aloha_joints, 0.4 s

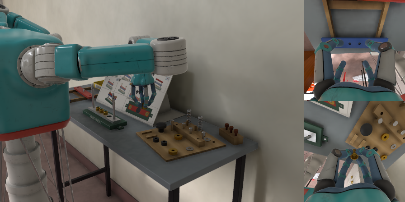R joints 80 65 -70 123 -89 90 7, 389 -233 127, 3 -6 -100, -39 -92 4, 14, tips 0 -14 123, 14 0 123, 0 14 123, -14 0 123. L joints 99 100 -112 134 -89 65 1, 312 389 86, 0 0 -100, 66 -75 0, 70, tips 0 42 123, 42 0 123, 0 -42 123, -41 0 123. Torso joints 397. Base. Camera -266 -1102 506, 59 74 -32, 78 -62 -1
[1.726, 1.745, -1.957, 2.343, -1.553, 1.134, 0.016, 0.56, 0.000, 0.042, 0.123, 0.042, 0.000, 0.123, 0.000, -0.042, 0.123, -0.041, 0.000, 0.123, 1.399, 1.138, -1.223, 2.145, -1.547, 1.564, 0.128, 0.11, 0.000, -0.014, 0.123, 0.014, 0.000, 0.123, 0.000, 0.014, 0.123, -0.014, 0.000, 0.123, 0.397, 0.000, 0.000, 0.000]

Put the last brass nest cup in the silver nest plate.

[1.729, 1.748, -1.955, 2.344, -1.548, 1.137, 0.013, 0.56, 0.000, 0.042, 0.123, 0.042, 0.000, 0.123, 0.000, -0.041, 0.123, -0.042, 0.000, 0.123, 1.562, 0.896, -1.216, 2.094, -1.440, 1.626, 0.539, 0.00, 0.000, -0.005, 0.119, 0.000, 0.000, 0.117, 0.000, 0.000, 0.116, 0.000, 0.000, 0.117, 0.395, 0.000, 0.000, 0.000]
